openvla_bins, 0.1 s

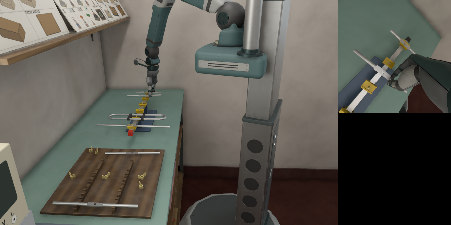R -104 -100 1559, -5 97 -24, 11 24 96, 0, tips 15 36 124, 16 56 126, 6 45 64. Base. Camera 623, -3 -92 -39

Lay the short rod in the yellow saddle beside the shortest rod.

129 127 135 128 126 128 1 128 128 128 128 128 128 128 128 128 128 128 128
